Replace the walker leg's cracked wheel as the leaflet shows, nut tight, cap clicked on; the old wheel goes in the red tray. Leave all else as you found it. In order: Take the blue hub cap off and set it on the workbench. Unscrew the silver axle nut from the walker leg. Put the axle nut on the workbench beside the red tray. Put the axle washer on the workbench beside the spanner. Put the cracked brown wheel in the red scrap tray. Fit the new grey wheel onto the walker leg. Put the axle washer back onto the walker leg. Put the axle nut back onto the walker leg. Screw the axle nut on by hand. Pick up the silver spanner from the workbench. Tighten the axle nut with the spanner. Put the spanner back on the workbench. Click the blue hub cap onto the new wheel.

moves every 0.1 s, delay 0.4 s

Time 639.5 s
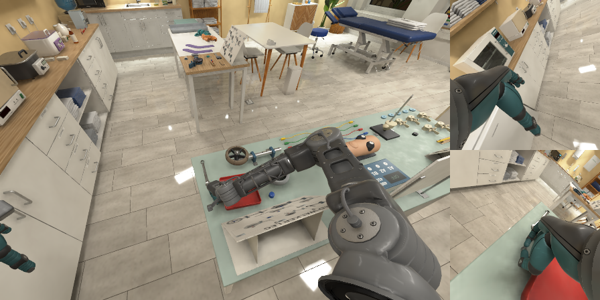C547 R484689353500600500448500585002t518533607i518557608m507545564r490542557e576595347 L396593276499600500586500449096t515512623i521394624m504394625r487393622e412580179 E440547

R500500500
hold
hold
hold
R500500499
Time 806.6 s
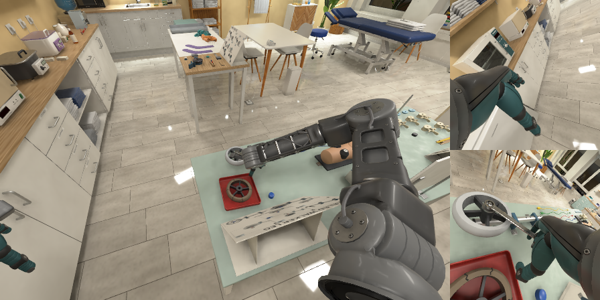C547 R533669382500600499552500585039t515510615i515585615m506543574r490540566e592570344 L396593276500600500586500449096t515512623i521394624m504394625r487393622e412580178 E440547

R488502491500502501500
R487502490500502501500i501485499
R487502491500503501500
R487502491500503501500i501484499
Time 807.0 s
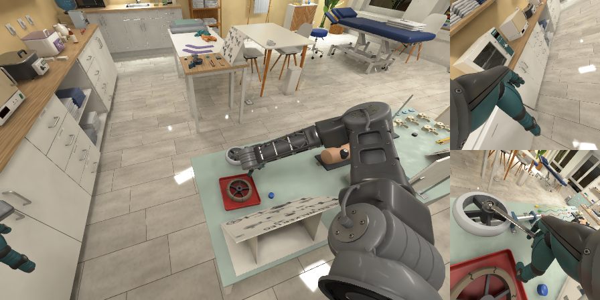C547 R532669381501600499558500582040t515510615i515586616m506544575r490540566e591573344 L396593276500600500586500449096t515512623i521394624m504394625r487393622e412580178 E440547

R488502491501502501500
R488503491501502501500
R487503491500502501500i502484498m501501500
R487502492500503501500
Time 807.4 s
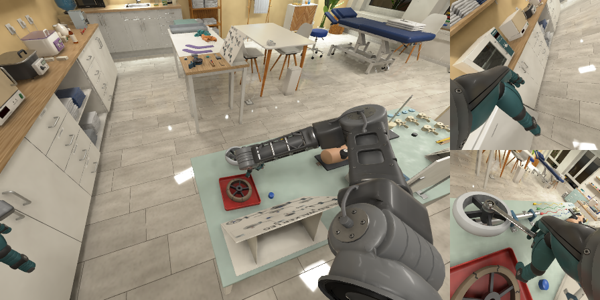C547 R530669380501600499562500578040t515510615i515586616m506543575r490540566e590575345 L396593276500600500586500449096t515512623i521394624m504394625r487393622e412580178 E440547

R487502492500503501500i502483498
R487502491500502500500
R487502491500502500500
R486502492500502501500i503483498m500500501
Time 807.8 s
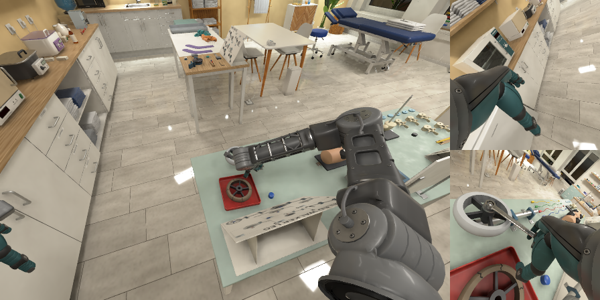C547 R528669379500600499566500575040t515510615i514585616m506544574r490540566e589578345 L396593276500600500586500449096t515512623i521394624m504394625r487393622e412580178 E440547

R486502492501502501500
R486502492501503501500
R486502492500503501500
R486502493500502501500
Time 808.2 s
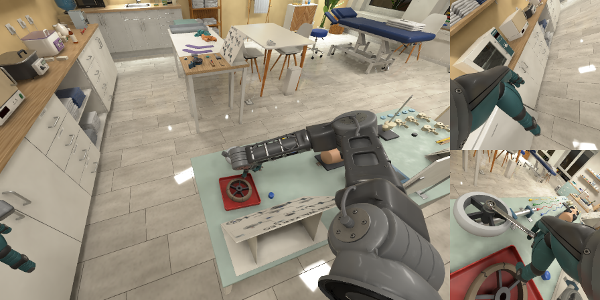C547 R527669378501600499570500571040t515510615i514585616m506544574r490540566e587580345 L396593276500600500586500449096t515512623i521394624m504394625r487393622e412580178 E440547

R499501498
R500501498m499500500
hold
hold
